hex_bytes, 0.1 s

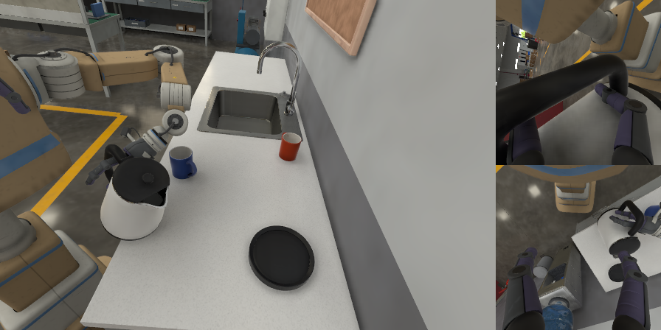R -363 193 267, 0 100 0, 56 0 83, 126, tips 0 -74 146, 0 74 147. L -319 456 427, -67 47 -57, 8 82 57, 62, tips 0 34 145, 0 -44 147. Camera 1527, 6 64 76, 100 -10 0

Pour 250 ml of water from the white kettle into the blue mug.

80080080080080080000080080080080080080089E8507948657B075100D800800800800800800
